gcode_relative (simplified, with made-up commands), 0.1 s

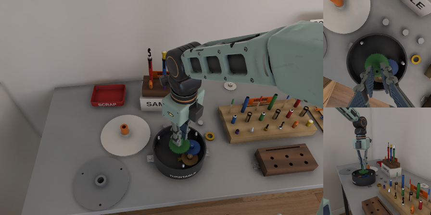R 413 -90 113, 1 0 -100, 2 -100 0, 17. Base. Camera 183 225 695, 45 -47 -76, -73 -68 -2

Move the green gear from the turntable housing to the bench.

G91 G1 X-5.7 Y-4.1 Z8.0 A0.0 B0.0 C0.0 S7.9
